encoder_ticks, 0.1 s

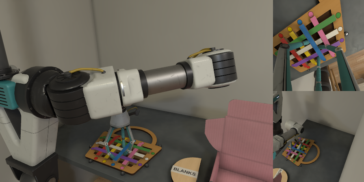R joints 101 52 -115 135 -100 74 55, 296 -153 22, 0 -1 -100, -88 -47 0, 50, tips 0 -45 200, 4 3 199, -38 23 199. Torso joints 359. Camera -295 -553 583, 82 44 -37, 46 -89 -5
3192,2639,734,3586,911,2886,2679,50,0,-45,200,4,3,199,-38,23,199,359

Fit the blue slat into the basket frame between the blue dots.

3188,2638,732,3585,905,2884,2680,35,0,-43,200,-3,-1,196,-34,23,199,359
